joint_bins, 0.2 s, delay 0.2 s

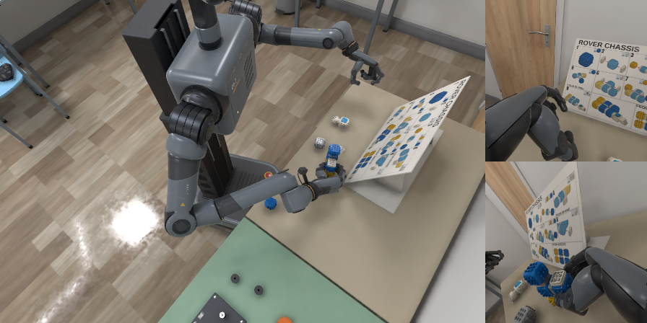R joints -9 44 -29 125 61 -28 45, 445 -58 59, -8 90 -43, 100 6 -7, 31, tips 18 22 123, 26 71 125, 6 69 124, -14 43 57. L joints -17 43 7 126 57 -51 41, 501 302 115, 18 -65 -74, -97 -25 -1, 22, tips 17 -20 108, 26 -73 109, 6 -44 75, -13 -40 66. Torso joints 610. Base. Camera 404 -598 1003, -25 44 -86, 94 32 -11

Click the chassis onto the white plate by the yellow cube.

120 130 140 139 120 123 142 43 128 128 128 128 128 128 128 128 128 128 128 128 128 128 128 128 128 128 128 59 128 128 128 128 128 128 128 128 128 128 128 128 128 128 128 128
